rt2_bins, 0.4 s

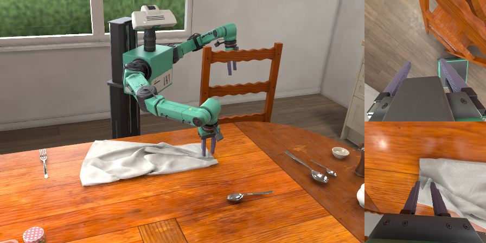R 526 -345 774, -5 24 -97, -72 -68 -13, 28. L 404 329 916, 17 5 -99, 0 -100 -5, 80. Camera 937 -1568 1552, -36 82 -45, 91 42 4

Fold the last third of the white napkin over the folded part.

0 127 128 133 128 128 128 167 128 128 128 128 128 128 0
